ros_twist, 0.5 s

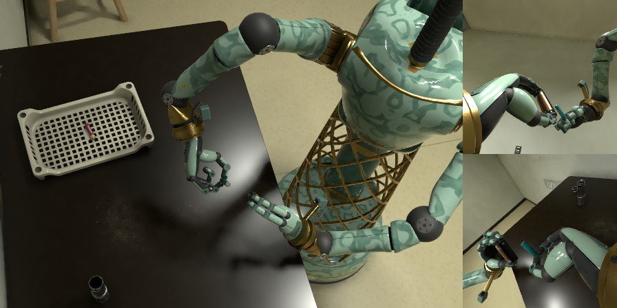R 408 -215 152, -17 89 -42, 89 -4 -46, 1, tips 15 28 90, 16 46 92, 6 37 54. L 412 -141 165, 3 -99 17, -49 -16 -86, 49, tips 13 -8 105, 18 -69 105, 3 -70 105. Camera 872 -25 1172, -45 -18 -87, -51 86 9

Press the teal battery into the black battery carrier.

right_twist: {linear: {x: -0.006, y: 0.048, z: -0.004}, angular: {x: 0.05, y: 0.05, z: -0.07}}
right_gripper: {position: 0.000}
right_thumb: {thumb_x: 0.000, thumb_y: 0.000, thumb_z: 0.000}
right_index: {index_x: 0.000, index_y: 0.000, index_z: 0.000}
right_middle: {middle_x: 0.000, middle_y: 0.000, middle_z: 0.000}
left_twist: {linear: {x: 0.000, y: 0.000, z: 0.000}, angular: {x: 0.00, y: 0.00, z: 0.00}}
left_gripper: {position: 0.034}
left_thumb: {thumb_x: 0.000, thumb_y: 0.000, thumb_z: 0.000}
left_index: {index_x: 0.000, index_y: 0.000, index_z: 0.000}
left_middle: {middle_x: 0.000, middle_y: 0.000, middle_z: 0.000}
